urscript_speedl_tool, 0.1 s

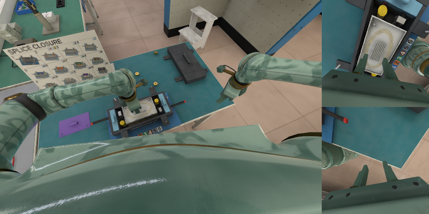R 301 473 261, -1 100 1, 56 0 83, 42. L -129 499 217, 0 100 0, 49 0 -87, 42. Base. Camera 615, 0 92 40, 100 0 0

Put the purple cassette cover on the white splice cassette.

speedl(in_tool([0.000, 0.000, 0.000, 0.00, 0.00, 0.00]), a=5) # right
rq_move(157) # right
speedl(in_tool([-0.160, -0.091, -0.028, -0.06, -0.03, -1.25]), a=5) # left
rq_move(157) # left
set_base([0.000, 0.000, 0.00])
